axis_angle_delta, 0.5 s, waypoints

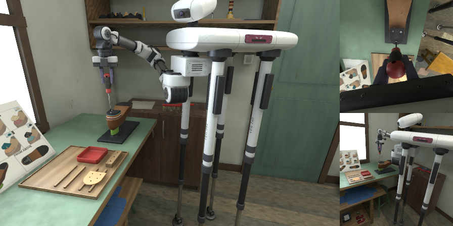R 565 -137 335, 0 1 -100, -98 19 0, 31. Base. Camera 567 874 521, -30 -89 -35, -95 31 2

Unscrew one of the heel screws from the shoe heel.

position: -0.1 0.1 -1.0; rotation: 0.00 0.00 1.00 25.0; gripper: 2.2
base: 0.0 0.0 0.0
